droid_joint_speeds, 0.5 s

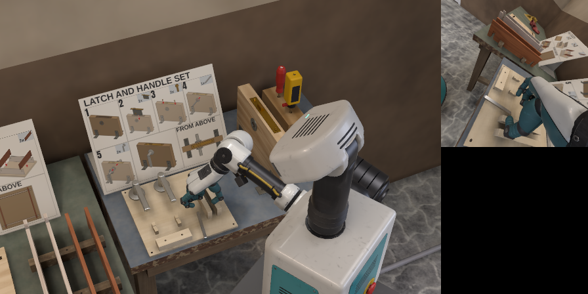R joints 13 19 97 48 -84 -47, 467 -254 74, 0 0 -100, 61 79 0, 31, tips 16 13 112, 16 76 108, 6 44 74, -10 40 66, -21 39 59. Torso joints 401. Base. Camera -276 672 1498, 42 -57 -71, -81 -59 0

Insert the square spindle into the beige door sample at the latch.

[-0.05, -0.08, 0.00, -0.09, 0.07, 0.00, 0.91, 0.003, 0.027, -0.001, 0.003, -0.021, 0.000, 0.000, 0.000, 0.000, 0.000, 0.000, 0.000, 0.000, 0.000, 0.000, 0.000, 0.000, 0.000, 0.000]
